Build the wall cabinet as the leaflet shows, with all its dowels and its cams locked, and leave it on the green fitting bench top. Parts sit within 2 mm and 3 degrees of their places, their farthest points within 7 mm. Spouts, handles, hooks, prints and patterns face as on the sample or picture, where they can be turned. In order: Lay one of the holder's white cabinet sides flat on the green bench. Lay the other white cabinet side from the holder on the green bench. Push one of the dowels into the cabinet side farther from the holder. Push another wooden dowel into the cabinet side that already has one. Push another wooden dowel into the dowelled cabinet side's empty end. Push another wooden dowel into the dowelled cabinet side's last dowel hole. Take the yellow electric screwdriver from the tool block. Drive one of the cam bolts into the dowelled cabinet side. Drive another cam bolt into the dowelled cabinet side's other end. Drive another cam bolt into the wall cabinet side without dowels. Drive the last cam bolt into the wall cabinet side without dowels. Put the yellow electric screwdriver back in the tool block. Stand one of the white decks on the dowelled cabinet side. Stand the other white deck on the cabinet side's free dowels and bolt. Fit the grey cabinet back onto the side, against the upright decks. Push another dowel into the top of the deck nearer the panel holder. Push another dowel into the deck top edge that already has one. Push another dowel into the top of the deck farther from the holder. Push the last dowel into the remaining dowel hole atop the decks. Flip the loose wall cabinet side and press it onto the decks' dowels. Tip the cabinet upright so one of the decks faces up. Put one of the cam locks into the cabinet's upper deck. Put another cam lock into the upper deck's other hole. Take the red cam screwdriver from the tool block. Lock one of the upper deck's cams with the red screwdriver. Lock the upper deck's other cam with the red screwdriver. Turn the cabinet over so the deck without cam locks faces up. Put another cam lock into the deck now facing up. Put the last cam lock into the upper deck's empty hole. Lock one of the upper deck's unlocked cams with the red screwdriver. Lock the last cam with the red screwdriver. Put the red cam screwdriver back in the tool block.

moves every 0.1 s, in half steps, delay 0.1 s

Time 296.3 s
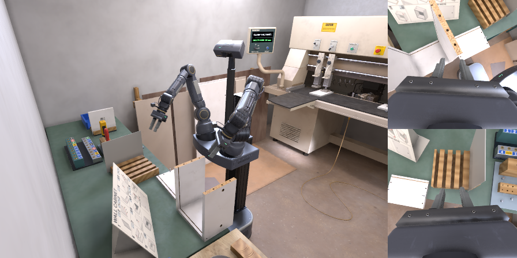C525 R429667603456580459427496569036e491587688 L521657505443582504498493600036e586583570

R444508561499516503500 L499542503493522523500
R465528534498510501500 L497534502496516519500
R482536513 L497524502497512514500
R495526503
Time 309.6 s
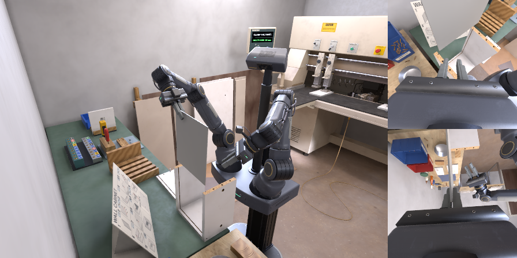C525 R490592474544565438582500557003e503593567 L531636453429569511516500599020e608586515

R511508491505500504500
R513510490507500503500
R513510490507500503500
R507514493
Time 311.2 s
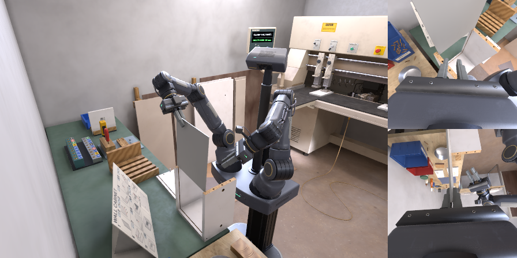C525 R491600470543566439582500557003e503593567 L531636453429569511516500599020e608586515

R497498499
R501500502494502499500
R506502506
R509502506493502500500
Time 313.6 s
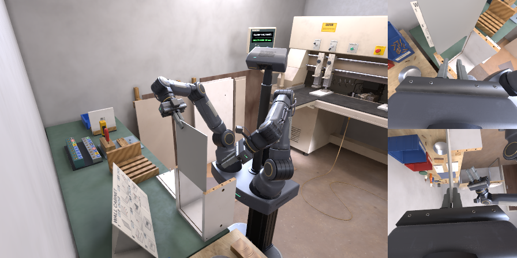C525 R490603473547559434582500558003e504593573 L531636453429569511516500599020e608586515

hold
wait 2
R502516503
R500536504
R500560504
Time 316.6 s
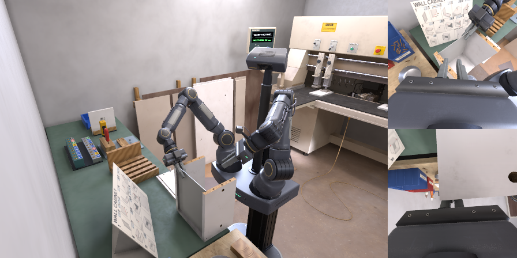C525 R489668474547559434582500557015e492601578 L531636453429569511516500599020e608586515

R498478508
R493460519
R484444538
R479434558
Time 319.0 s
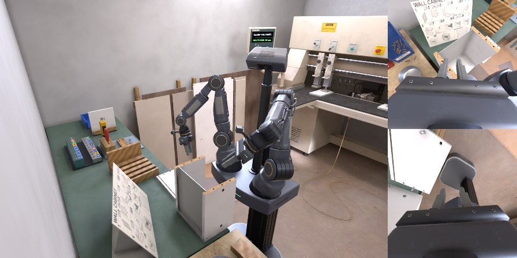C525 R494700577519597485535507593034e535585590 L531636453429569511516500599020e608586515

R513560589515480524500
R511554582515482521500
R510544565513486518500
R506528543508490514500
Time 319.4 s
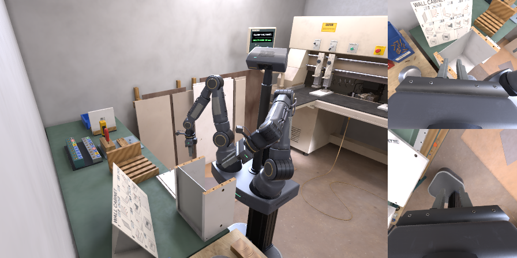C525 R496712596505600497520502598034e532585591 L531636453429569511516500599020e608586515

R503514524
hold
hold
hold
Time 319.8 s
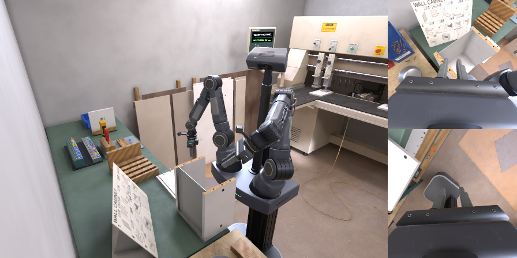C525 R497715600500600500517500599034e530586592 L531636453429569511516500599020e608586515

hold
hold
R501500497
hold
hold
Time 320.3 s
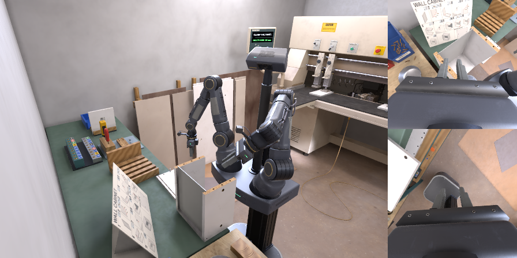C525 R496715600500600500517500598034e530586592 L531636453429569511516500599020e608586515

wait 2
L502496499503500501500
L500490500506500501500
L500482500507500503500e515496486
L498476501509500504500e527494479
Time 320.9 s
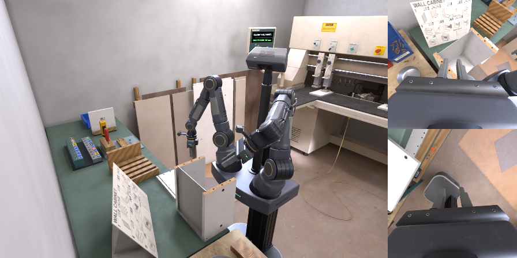C525 R496715600500600500517500598034e530586592 L530635453428568513516498599020e608586515

L498470501514500503500e530494469
L498464501517500504500e533492463
L498458501518500503500e536492456
L496456500523498502500e536492449
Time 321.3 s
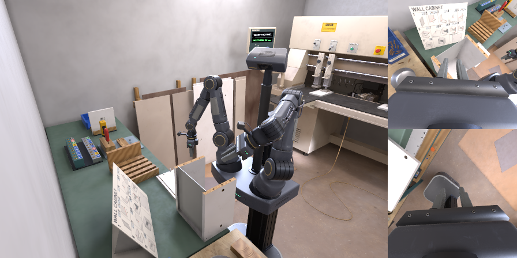C525 R496715600500600500517500598034e530586592 L530629454427565519516490598020e615585508

R500500500 L493454497524498501500e537494439
L494454494528498499500e535496428
L492454491531498497500e530498420
L488458489533498496500e520502415
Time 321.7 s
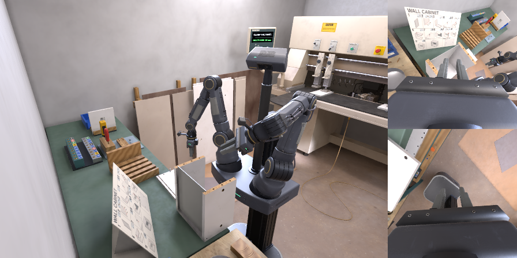C525 R496715600500600500517500598034e529586592 L528618453426560531514469594020e622583495

L483462487533498493500e512504410
L474466485535498488500e501506403
L467474485537496484500e487510400
L460482485538496478500
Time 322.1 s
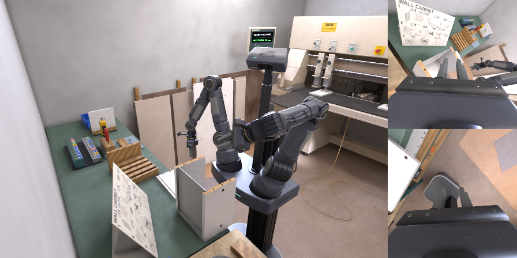C525 R496715600500600500517500598034e529586592 L523610450430556545510445583020e625584476

L450490489538496474500
L439500493536494471500e441518414
L428510502533492465500e425520425
L418520516529490460500e410522436
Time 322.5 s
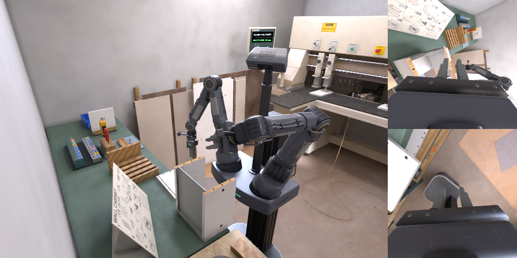C525 R496715599500600500517500598034e529586592 L511609448440555558493424565020e616588455

L412530525527488457500e399526448
L407538537524488455500e388528464
L405550548519486451500e377530480
L408556560512484448500
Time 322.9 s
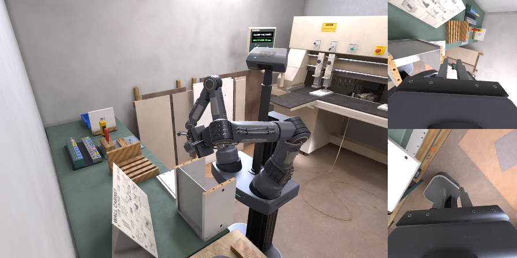C525 R496715600500600500517500598034e530586592 L491617454455562564461421548020e594593443

L412564571508482448500
L415572584500480448500
L422576591494476449500
L429578598491474451500
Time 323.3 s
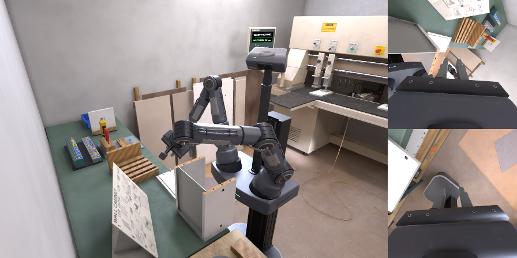C525 R496715600500600500517500598034e530586592 L472631470474574562428442539020e567601446

L441580603486474455500
L450580605482474460500
L461576604479474466500e424546583
L470574603476474470500e436548587
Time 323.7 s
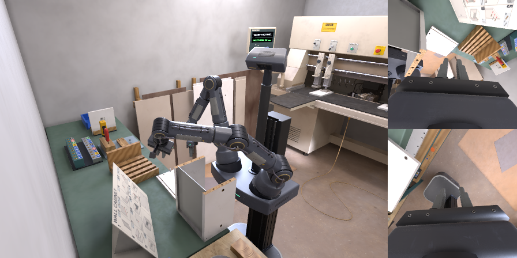C525 R496715600500600500517500598034e530586592 L459649492490587549407474527020e545610463

L480570600474474474500e448548594
L488568597473474479500e459546594
L496564592472476485500e469546590
L501556584475476490500
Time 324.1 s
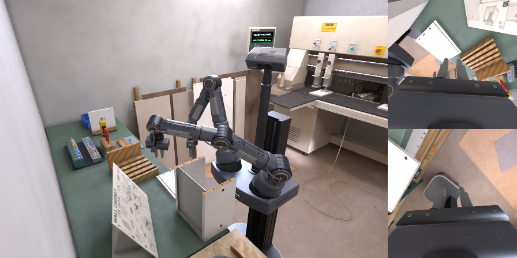C525 R496715600500600500517500598034e529586592 L455665514499596530401496512020e533620483

L504550578477478493500
L508544566478482495500
L511540559479484497500
L512534554483486499500
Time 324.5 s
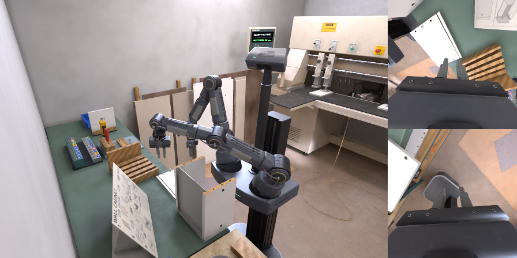C525 R496715600500600500517500598034e530586592 L455676530502599512400502497020e529629500

L512526542487488501500
L510520531489490502500
L509516522491492501500
L507508515494496501500
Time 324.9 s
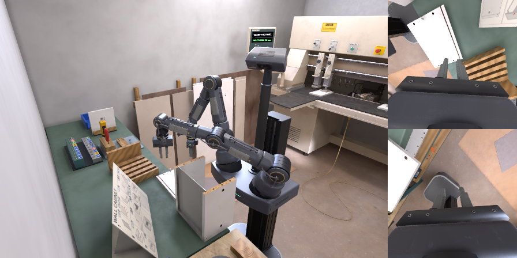C525 R496715600500600500517500598034e530586592 L457681539501600502401501488020e529635510

L504504507
hold
hold
hold
hold
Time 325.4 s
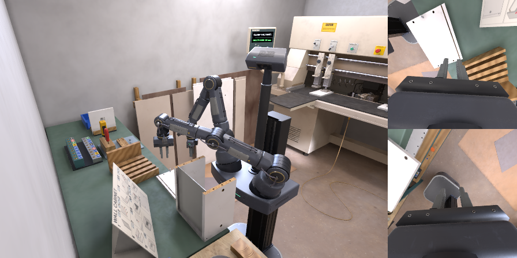C525 R496715600500600500517500598034e530586592 L457682540500600500401500487020e529637512

hold
L506496499
hold
hold
hold
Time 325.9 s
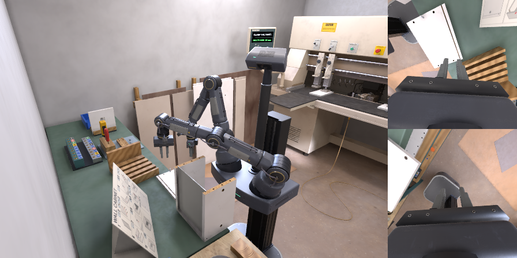C525 R496715600500600500517500598034e529586592 L457682540500600500401500487020e530636512

L506500482
L507500462
L508498441
L508498426
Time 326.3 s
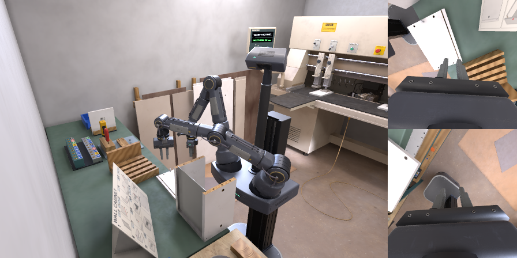C525 R496715600500600500517500598034e529586592 L458682535500600500401500487020e531630509

L511498415
L510498411e513460438
L510498414
L510498421
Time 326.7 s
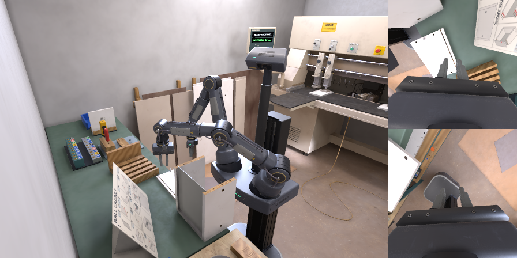C525 R496715600500600500517500598034e529586592 L459682517500600500401500487020e534620497

L508498438
L505498459
L504500481
hold
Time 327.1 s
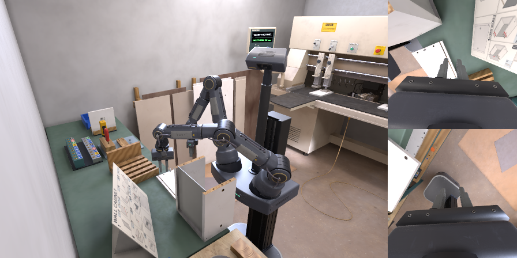C525 R496715600500600500517500598034e529586592 L460682506500600500401500487020e536616488

L503498498
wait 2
L503498501
B498496499
B492485496
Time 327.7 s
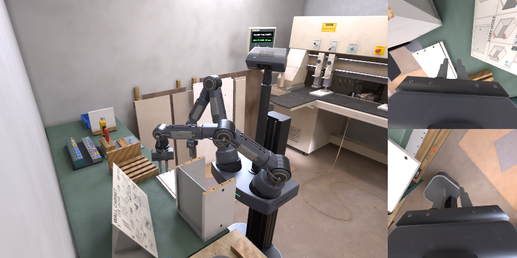C525 R496715600500600500517500598034e529586592 L460682505500600500401500487020e536615488

B486472492
B482464490
B483465490
B487475493
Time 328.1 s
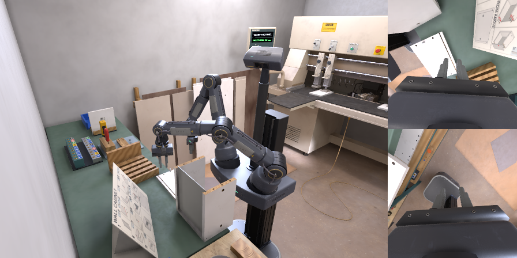C525 R496715610500600500519500598034e529586604 L458682516500600500401500488020e534615500

B495489497
B501495498
B503490496
B503480494
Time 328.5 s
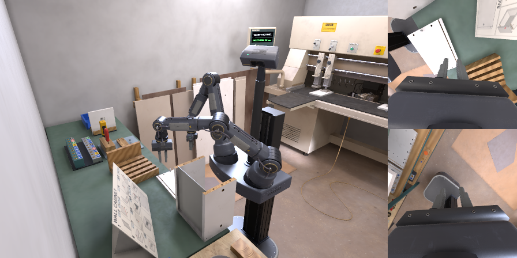C525 R496715621500600500521500598034e529586613 L456682528500600500400500490020e532615508

B503471492
B504463489
B506457487
B507451485
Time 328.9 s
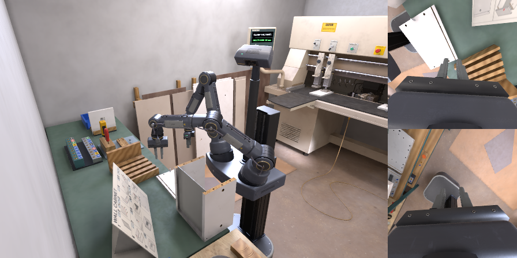C525 R490715633500600500523500597034e522586623 L448682541500600500400500493020e523616519

B507447484
B507441482
B508437481
B508433480
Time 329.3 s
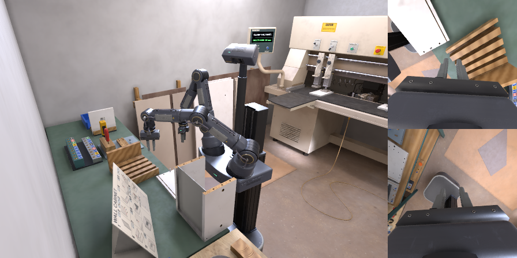C525 R479715655500600500528500596034e511586644 L433683565500600500400500497020e506616540

B508431479
B509430479
B509430479
B509430479
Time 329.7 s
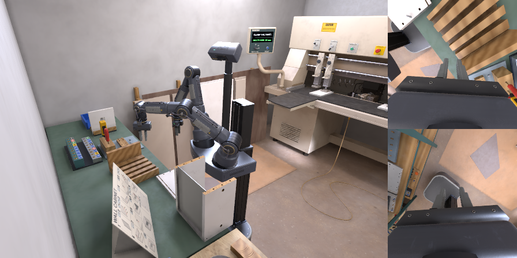C525 R466715685500600500534500594034e497586671 L414683598500600500400500504020e487615568

B508430479
B508431479
B508434479
B508438481
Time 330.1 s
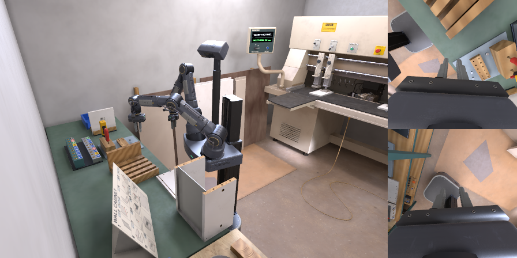C525 R456715715500600500540500592034e486586700 L399682631500600500400500510020e469616597

B508443484
B507448485
B505455486
R503500501 B504462488
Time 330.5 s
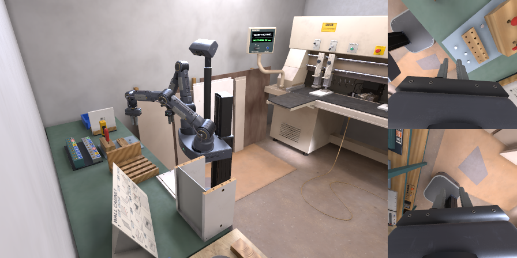C525 R448715741500600500544500590034e477586724 L386682661500600500401500515020e455616623

B504469490
B504477493
B503484495
B501492498
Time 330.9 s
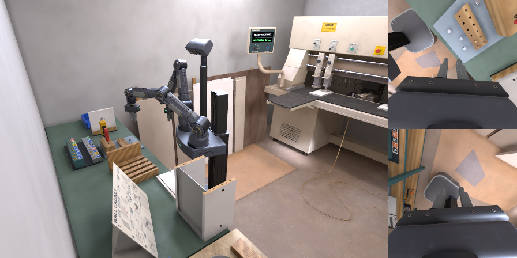C525 R444715756500600500547500588034e474586738 L381682677500600500402500518020e448616637

B504495498
B515491496
B529482493
B538476491
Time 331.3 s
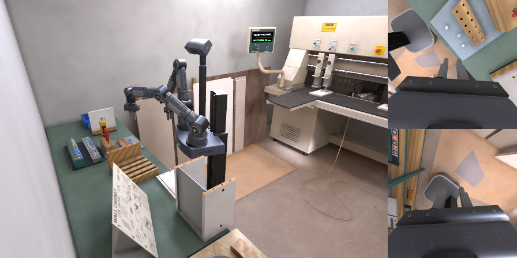C525 R443715758500600500548500588034e471586741 L379682680499600500402499519020e444616641

B538476491
B531481493
B517490496
hold
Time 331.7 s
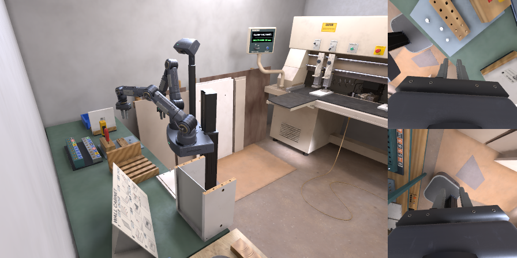C525 R425715766501600500550500587034e455586747 L359683689500600500402500522020e425616647

hold
hold
hold
hold
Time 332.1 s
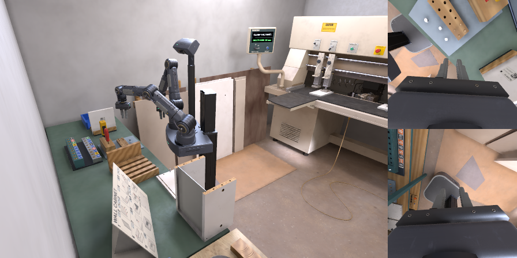C525 R426715765500600500550500586034e454586747 L360682689500600500402500522020e425615647

hold
hold
L498516497
L493534493
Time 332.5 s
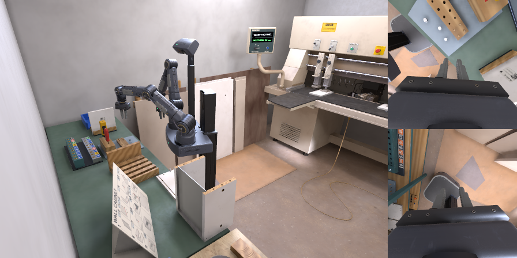C525 R425715766500600500550500586034e454586747 L359682690500600500402500522020e424616648

L486554485500498500500
L480568479
L478580476500498500500
L480584475
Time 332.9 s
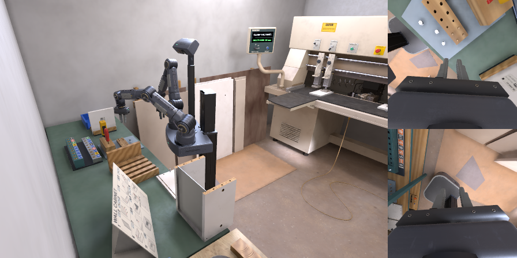C525 R425715766500600500550500586034e454586747 L356693686500600500402500521020e421619646

L481582477500498500500
L483576480
L490558487
L495540496
